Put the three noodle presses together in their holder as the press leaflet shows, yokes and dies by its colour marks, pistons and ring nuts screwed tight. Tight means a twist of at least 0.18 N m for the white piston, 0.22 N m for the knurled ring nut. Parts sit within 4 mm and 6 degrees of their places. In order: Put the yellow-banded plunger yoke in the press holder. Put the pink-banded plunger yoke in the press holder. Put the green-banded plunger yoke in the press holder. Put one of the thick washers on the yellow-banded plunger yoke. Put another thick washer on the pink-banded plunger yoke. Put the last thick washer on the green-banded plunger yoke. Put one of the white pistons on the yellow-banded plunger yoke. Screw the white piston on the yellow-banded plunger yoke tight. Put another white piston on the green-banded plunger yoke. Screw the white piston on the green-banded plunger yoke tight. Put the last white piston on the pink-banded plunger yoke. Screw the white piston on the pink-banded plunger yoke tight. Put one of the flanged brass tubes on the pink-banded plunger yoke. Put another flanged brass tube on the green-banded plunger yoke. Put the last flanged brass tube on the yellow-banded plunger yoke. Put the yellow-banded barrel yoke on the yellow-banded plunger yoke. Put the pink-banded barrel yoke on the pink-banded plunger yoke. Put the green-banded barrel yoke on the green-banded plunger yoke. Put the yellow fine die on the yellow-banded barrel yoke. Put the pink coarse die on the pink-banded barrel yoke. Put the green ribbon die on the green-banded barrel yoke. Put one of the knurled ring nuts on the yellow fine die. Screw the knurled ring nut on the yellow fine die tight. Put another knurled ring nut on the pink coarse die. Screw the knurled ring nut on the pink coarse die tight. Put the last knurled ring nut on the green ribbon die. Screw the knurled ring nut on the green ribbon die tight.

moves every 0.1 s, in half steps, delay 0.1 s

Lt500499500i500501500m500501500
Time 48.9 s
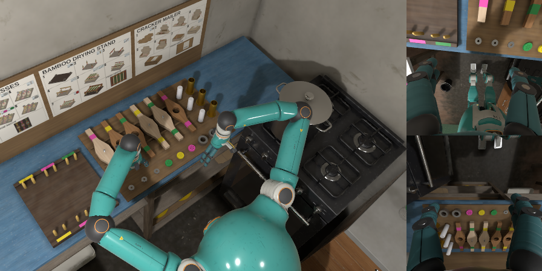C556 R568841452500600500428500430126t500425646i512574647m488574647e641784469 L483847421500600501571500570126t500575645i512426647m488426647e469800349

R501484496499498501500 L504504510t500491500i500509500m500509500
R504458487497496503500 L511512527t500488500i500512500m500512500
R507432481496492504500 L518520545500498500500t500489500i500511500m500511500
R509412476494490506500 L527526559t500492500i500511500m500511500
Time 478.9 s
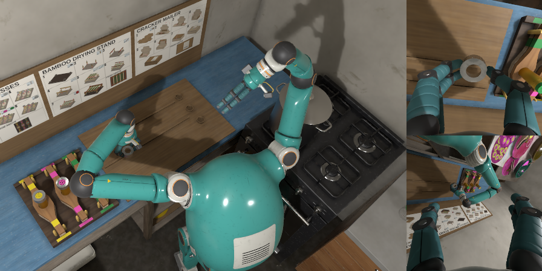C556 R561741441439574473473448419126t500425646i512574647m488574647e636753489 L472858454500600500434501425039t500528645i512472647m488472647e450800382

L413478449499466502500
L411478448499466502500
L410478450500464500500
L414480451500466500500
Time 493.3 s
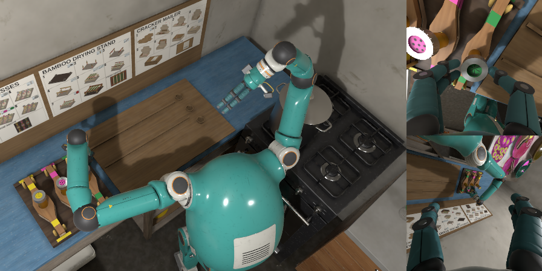C556 R561741441439574473473448419126t500425646i512574647m488574647e636753489 L433863431498600500533501594051t500535645i512467646m488466647e456811361

L499500502499382502500
L499500502499382502500
L499500502500382500500e498498504
L500500500500382500500
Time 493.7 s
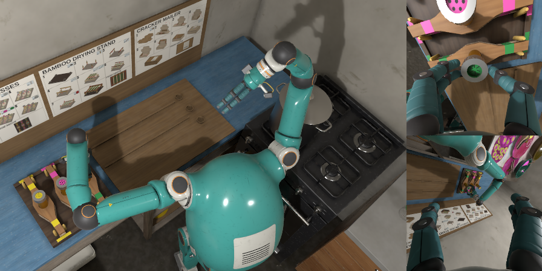C556 R561741441439575473473448419126t500425646i512574647m488574647e636753489 L433863431499600498447501585051t500535645i512467646m488466647e456809362

L498500499500382500500
L498502499500382500500e499500502
L499502502500382500500
L499500502499382502500
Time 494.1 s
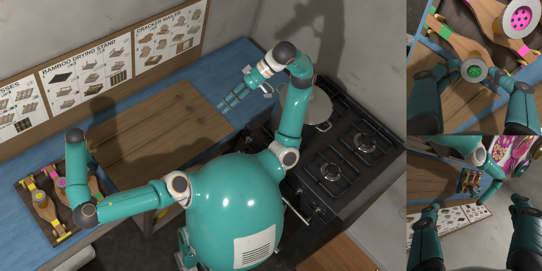C556 R561741441439574473473448419126t500425646i512574647m488574647e636753488 L432863431501600498401501511051t500535645i512467646m488466647e455809362

L498500499499382502500e501500498
L498500499500384500500
L498500499500392500500
L501500498500408500500e502502496
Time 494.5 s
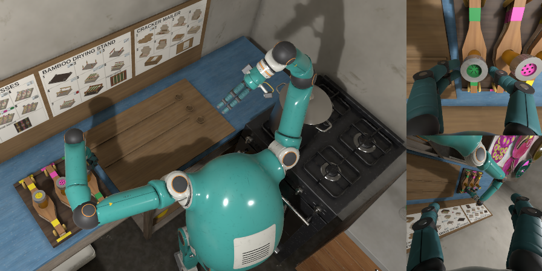C556 R561741441439575473473448419126t500425646i512574647m488574647e636753489 L432863431502600500429501430051t500535645i512467646m488466647e456809362

L500500500500444500500
L500500500
hold
L500500500500500500500
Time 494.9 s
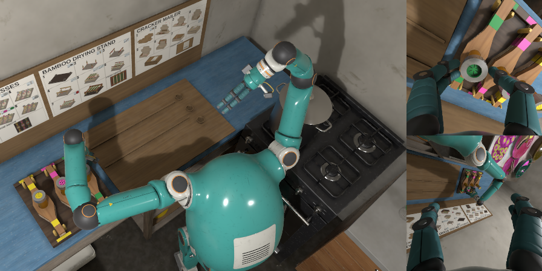C556 R561741441439575473473448419126t500425646i512574647m488574647e636753489 L432863431502600500466501406051t500535645i512467646m488466647e456809361

hold
Lt500496501i500503501m500505500
Li500504501
Lt500495500i500504500m500506499
Lt500498500i500505500m500506500
Lt500500499i500505500m500505500
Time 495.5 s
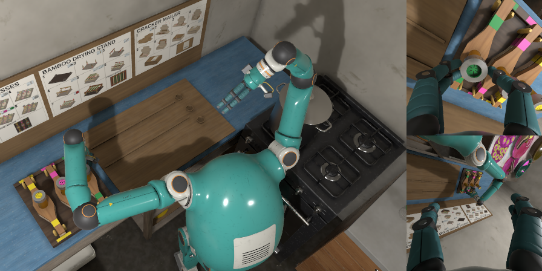C556 R561741441439575473473448419126t500425646i512574647m488574647e636753489 L432863431502600500466501406044t500531646i512470647m488471647e456809361

Lt500499500i500501500m500501500
Lt500489497i500506498m500506498
Lt500479494i500512496m500513496
L500500500500504500500t500473491i500518495m500519494
L500502500500518500500i500518495
L500506500500538500500i500519494m500520493
